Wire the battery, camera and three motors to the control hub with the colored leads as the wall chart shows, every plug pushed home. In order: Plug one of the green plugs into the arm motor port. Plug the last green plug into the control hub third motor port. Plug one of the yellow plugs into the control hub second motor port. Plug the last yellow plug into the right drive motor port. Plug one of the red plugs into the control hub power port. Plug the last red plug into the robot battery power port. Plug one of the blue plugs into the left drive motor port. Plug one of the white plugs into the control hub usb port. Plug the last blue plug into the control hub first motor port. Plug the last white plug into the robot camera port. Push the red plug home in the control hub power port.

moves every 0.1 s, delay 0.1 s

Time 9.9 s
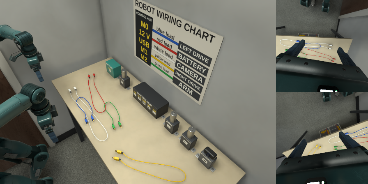C544 R407668367501600500455500589110e371609301 L360665457500600500455500589110e299622499

hold
R500498500 L500498500
R500493500e500493500 L500493500e500493500
R500485500e500484500 L500485500e500484500
R500478500e500478500 L500478500e500478500
R500474500e499477500 L500474500e500477499
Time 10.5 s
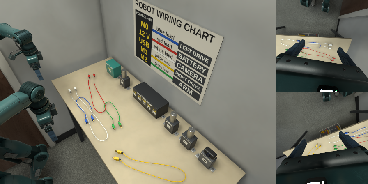C544 R407664367501600500455500589110e371606301 L360662457500600500455500589110e299619499

R500473500e499477500 L500473500e500477499
R500476500e500478500 L500476500e500478500
R500478500e500478500 L500478500e500478500
R500479500e500478500 L500479500e500478500
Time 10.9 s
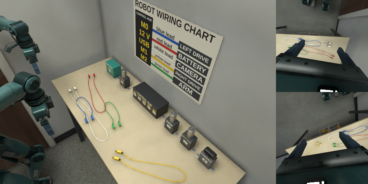C544 R407655367501600500454500589110e371597301 L360652457500600500455500589110e299610499

R500478500e500478500 L500478500e500478500
R500479500e500478500 L500479500e500478500
R500479500e500478500 L500479500e500478500
R500479500e500478500 L500479500e500479500
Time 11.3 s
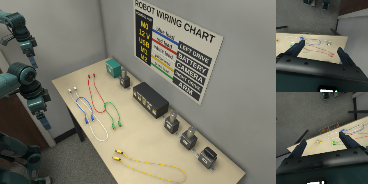C544 R407646367501600500454500589110e371588301 L360643457500600500455500589110e299601499

R500480500e501479500 L500480500e500479501
R500485500e502481500 L500486500e500481501
Re501489500 L500493500
L500498500
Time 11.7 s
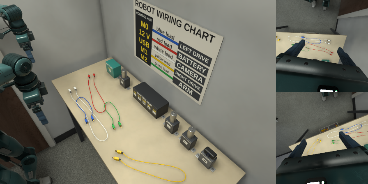C544 R407637367501600500455500589110e371579301 L360634457500600500455500589110e299592499

R500500500
hold
hold
hold
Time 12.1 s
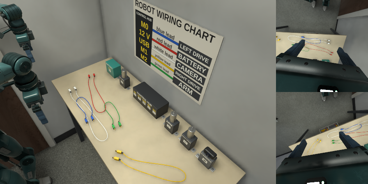C544 R407636367501600500455500589110e371578301 L360634457500600500455500589110e299591499

B501499500
B503496501
B506492503
B509487504
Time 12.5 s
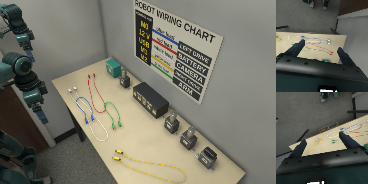C544 R407636367501600500454500589110e372578301 L361634457500600500455500589110e299591499

B512484505
B514480505
B516477507
B519474508
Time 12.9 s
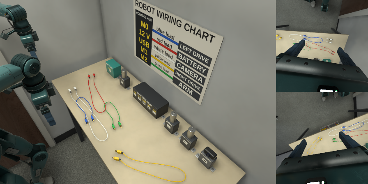C544 R416636365501600500453500588110e380578299 L368634454500600500454500589110e305591495

B521472509
B523469509
B525466510
B527464510
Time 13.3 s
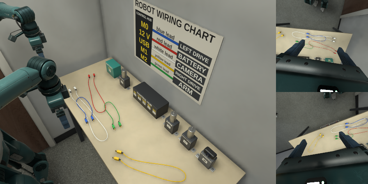C544 R427636362501600500451500587110e394578295 L377634450500600500452500588110e315591489

B527463511
B528462511
B529461512
B530460512
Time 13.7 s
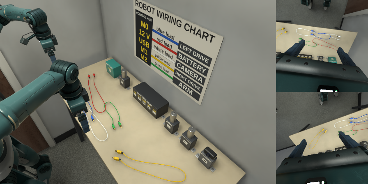C544 R447636357501600500448500585110e414578289 L394634443500600500449500586110e328591482

B530460512
B530460512
B529460512
B528461512
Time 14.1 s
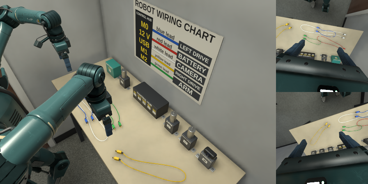C544 R467636354501600500445500584110e436578285 L411634438500600500446500584110e344591474

B528462511
B527464510
B526466510
B524468510
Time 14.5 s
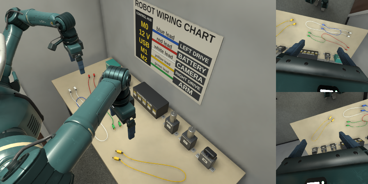C544 R485636351501600500442500582110e457578281 L426634433500600500443500582110e358591467

B522470509
B520473508
B517476507
B515479506
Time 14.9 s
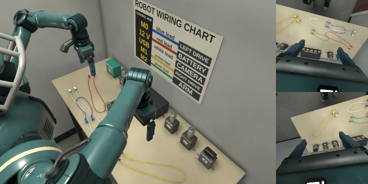C544 R499636349501600500440500580110e474578278 L439634430500600500441500581110e370591462

B512483505
B510487504
B507490503
B505494502
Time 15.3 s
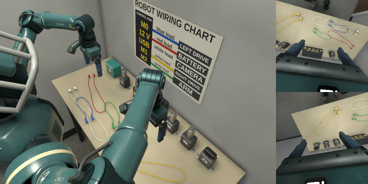C544 R507636348501600500439500579110e483578277 L445634428500600500440500580110e377591459

hold
hold
hold
hold
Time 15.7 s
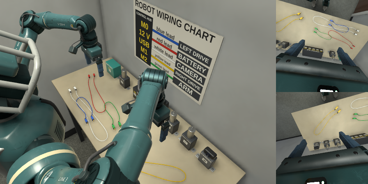C544 R508636348501600500439500579110e485578277 L446634428500600500440500580110e378591458

hold
hold
hold
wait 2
R500501501502502501500
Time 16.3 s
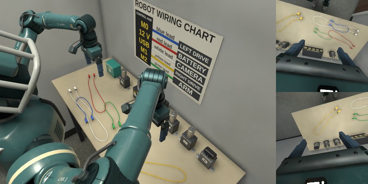C544 R508636348501600500439500579110e485578277 L446634428500600500440500580110e378591458

R499503502506505504500
R498505504510508506500e500507487
R497506505514511509500e499508484
R496505508517514511500e499512479
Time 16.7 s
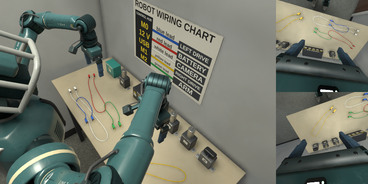C544 R508638349495599510446489583110e486580274 L446634428500600500440500580110e378591458

R496504511521518514500e500517476
R498502515524521517500e500521473
R501499517527525521500e500526471
R504495518528528525500e500531470
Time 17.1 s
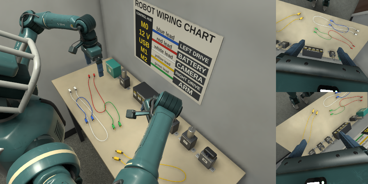C544 R506639355481588543476453585110e486586264 L446634428500600500440500580110e378591458

R509491519530531529500e500537469
R515488518531533532500e500541471
R522488515530535536500e500545473
R528491511529535541500e501551477
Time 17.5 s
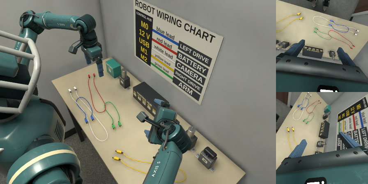C544 R511635362479550584537425554110e486601252 L446634428500600500440500580110e378591458

R533498507528535546500e501555481
R535509505525534550500e501557486
R533522505522532553500
R526536507518529555500
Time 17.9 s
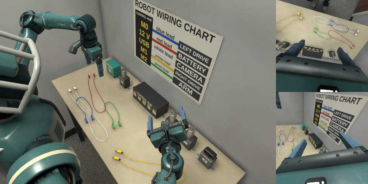C544 R524636365507509599593463497110e486622244 L446634428500600500440500580110e378591458

R516549511514525556500
R501559517509520556500e505554514
R486563521504515553500e505548518
R473561523498511546500e504544520
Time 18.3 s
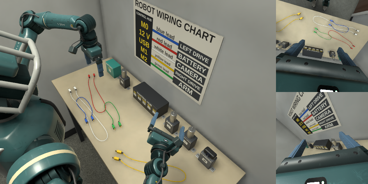C544 R529657371533509594583544466110e488647246 L446634428500600500440500580110e378591458

R469551521493507534500
R468542518489504523500
R472532513487503513500
R476525509487502507500
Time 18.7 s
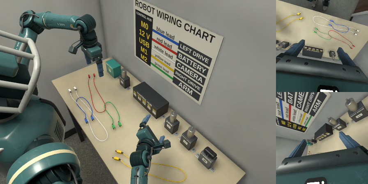C544 R516677379533534588553570453110e490662255 L446634428500600500440500580110e378591458

R480519506487500504500
R483515504488499502500
R486512502490499500500
R488509501492500500500
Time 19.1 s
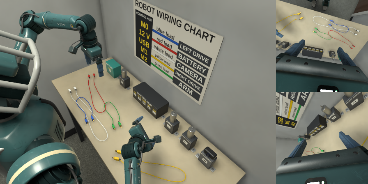C544 R508685382531551580549564440110e492668263 L446634428500600500440500580110e378591458

R490506500493500500500
R493504500495499500500
R496503500497499500500
hold
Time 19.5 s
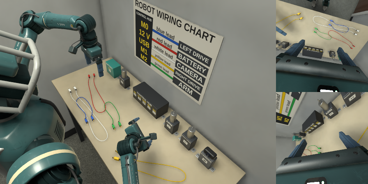C544 R505687382531557576550558436110e493670266 L446634428500600500440500580110e378591458

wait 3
L501501498499500500500
L503503494496499499500
L505505488493497499500
L507506483490496498500
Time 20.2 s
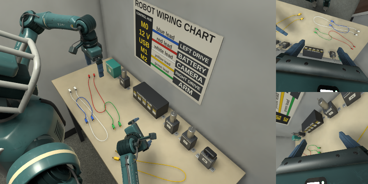C544 R504688382531558575550558435110e493670267 L447634427501600498439502579110e379592458

L509507478486495498500e503506503
L511506473483493498500e503507504
L513505468479490498500e504509504
L515503463476488499500e505513506
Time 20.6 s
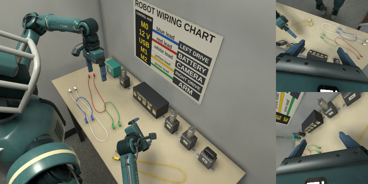C544 R504688382531558575550558435110e493670267 L450637420504598483435515574110e380594460

L517500462473486500500e505515506
L519495460470483501500e505516507
L522490461467480503500e505518507
L525484463465478506500e505521508
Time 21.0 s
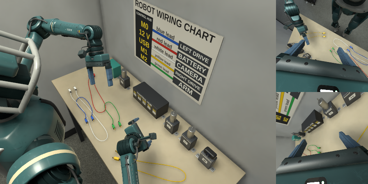C544 R504688382531558575550558435110e493670267 L456637405511587451423539552110e382600462

L528481469463476508500e505521507
L532477475461474511500e504522507
L536477484460472514500e505523506
L539480494460471517500e504524506
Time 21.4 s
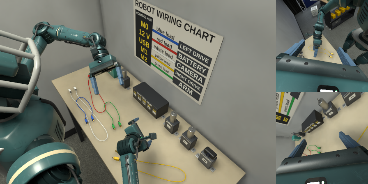C544 R504688382531558575550558435110e493670267 L467631390526555421411545502110e385608465

L541486503460470519500e504524505
L541495511462470521500e505525504
L540505517464470522500e505523503
L538516522467470524500
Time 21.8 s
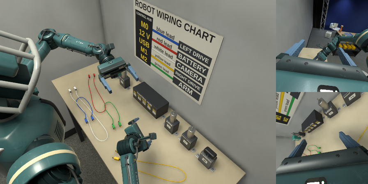C544 R504688382531558575550558435110e493670267 L486624390556514418417501444110e387617467

L534529525470470525500
L529539526473470525500
L523547526475470526500
L518554528477470528500e507519499
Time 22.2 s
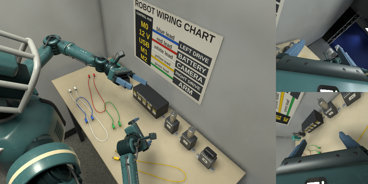C544 R504688382531558575550558435110e493670267 L500634400583507444455448427110e389626467

Re498504501 L511558528479471529500e509519497
L505563528479471530500
L497565526479470530500
L490565524481470530500e511520494
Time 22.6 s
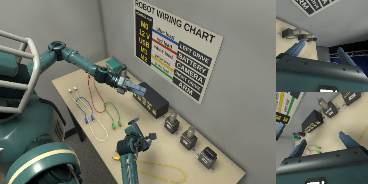C544 R504688382531558575550558435110e493671267 L505654410592526472505421439110e393634466

L482565520482471531500e510521494
L475563516483472531500e508522494
L469558510484473531500e509520493
L464552504487475530500e508518493
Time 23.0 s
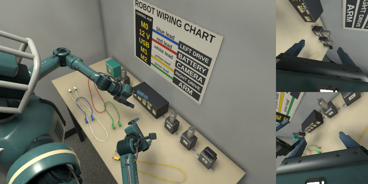C544 R504688382531558575550558435110e493671267 L500681419579561497559422477110e396643464

L461546499489477529500e507518493
L461538496491480526500e506517493
L462531494492483525500e505515494
L463525493494486523500e504514494
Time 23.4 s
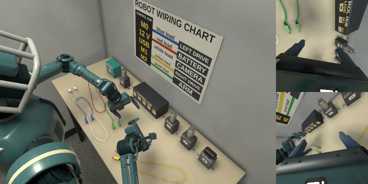C544 R504688382531558575550558435110e493671267 L483704420543590505588457519110e399650461

L466519492495488521500e504512494
L470515492496490518500e503510495
L475511494497492515500e502509496
L480507495498495511500e501507497
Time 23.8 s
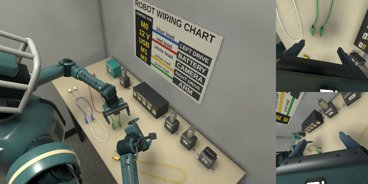C544 R504688382531558575550558435110e493671267 L469713416514599502591487538110e400655459

L486504496499497508500e501506497
L491503497499498505500e501503498
L496502498
L499500500500500501500
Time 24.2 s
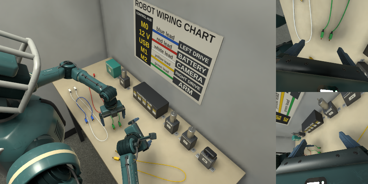C544 R504688382531558575550558435110e493671267 L462715414501600500590499544110e401658458

hold
hold
R500500500500500500460 L500504500500500500460
R500500500500500499460 L500508500500500500460
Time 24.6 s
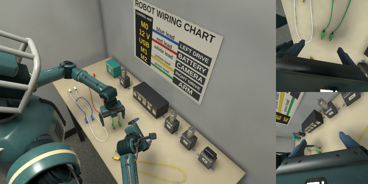C544 R504688382531558575550558435110e493671267 L462715414500600500590500544110e401658458

R500500500500500500460 L499510500500500500460
R499500500500500500460 L499510501500500500460
R500499500500500500460 L500510501500500500460
R500500500500500500460 L500510500500500500460
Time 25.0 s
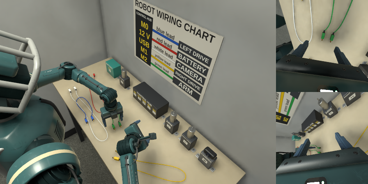C544 R504688382531558575550558435081e493671267 L462719414500600500590500544083e400659458

R500500500500500500462 L500509500500500500460
R500500500 L499509501500500500464
L500509501
L500509500
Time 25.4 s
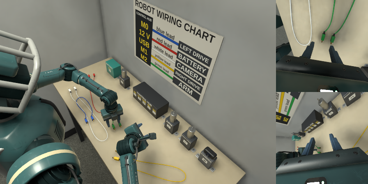C544 R504688382531558575550557435049e493671267 L462722415500600500590500544051e400661457

L500506500
hold
hold
hold
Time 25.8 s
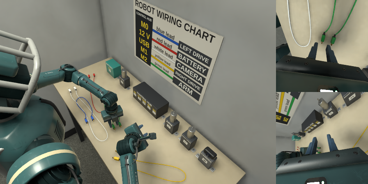C544 R504688382531558575550557435034e493671267 L462725415500600500590500544029e400662457

hold
L500508500
L500515500
L500519500
L500516500
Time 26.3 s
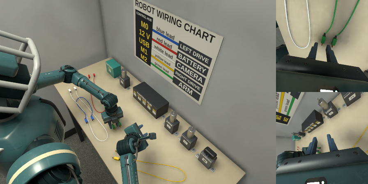C544 R504688382531558575550557435034e493671267 L462728415500600500590500544029e400663456

L500515499
L500513499
L500508500
hold
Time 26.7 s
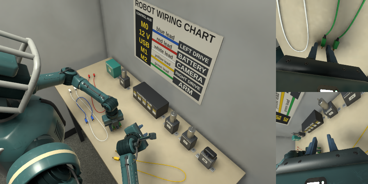C544 R504688382531558575550557435034e493671267 L462735415500600500590500544029e400666455

L500500500
L500500500500500500472
hold
hold
hold
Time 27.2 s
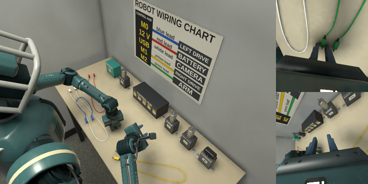C544 R504688382531558575550557435034e493671267 L462735415500600500590500544016e399667455

hold
hold
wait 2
L504484496
L507469491
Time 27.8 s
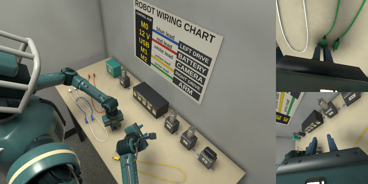C544 R504688382531558575550557435034e493671267 L462735415500600500590500544011e399667455

L511465490499497501500
L512472491498492504500
L514480493495481509500
L515486493491472513500e520497487
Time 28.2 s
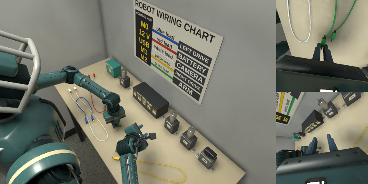C544 R504688382531558575550557435034e493671267 L466723411498600498588503548011e404663454

L517492492488467513500
L519494492487466512500
L520496492485466511500
R499502501 L522495492484466509500
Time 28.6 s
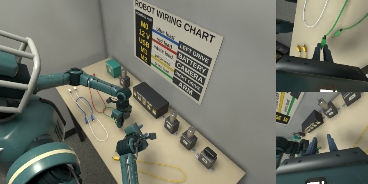C544 R504688382531558575550557435034e493671267 L472719409486597482562523575011e411663448

R495509507 L523495492483466506500
R491518513 L524495492483466504500
R488523516 L526495493482466502500
R488524516 L527495494482466500500e486515502
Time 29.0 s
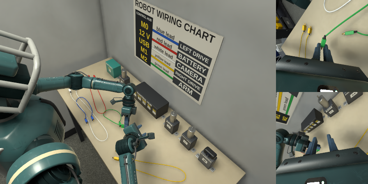C544 R503690384531558575550558435034e492675270 L481716405490588453518548586011e412668445

R488524516 L527494495482466497500e481517504
R488523516 L527493495483466495500
R488522516 L525494497485470494500
R489522515 L522495498488474493500
